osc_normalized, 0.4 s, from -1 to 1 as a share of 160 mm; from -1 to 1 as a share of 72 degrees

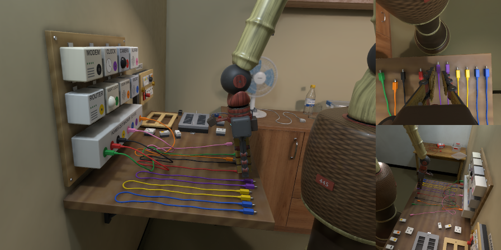R 421 -109 47, -19 7 -98, 48 88 -3, 18. Base. Camera 859 451 405, -38 -87 -31, -92 38 4

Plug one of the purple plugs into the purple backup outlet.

[0.000, -0.002, -0.128, 0.000, 0.000, 0.000, 0.73, 0.000, 0.000, 0.000]
